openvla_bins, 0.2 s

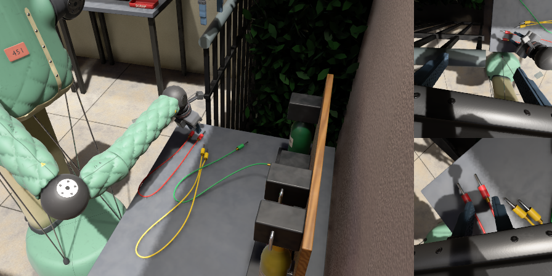R -48 -39 1446, 31 47 83, 74 43 -52, 30. L 17 -434 1302, 3 75 66, -48 59 -65, 110. Base. Camera 993, -3 -75 -66

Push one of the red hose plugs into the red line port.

128 129 129 128 125 126 70 128 128 128 128 128 128 255 128 128 128
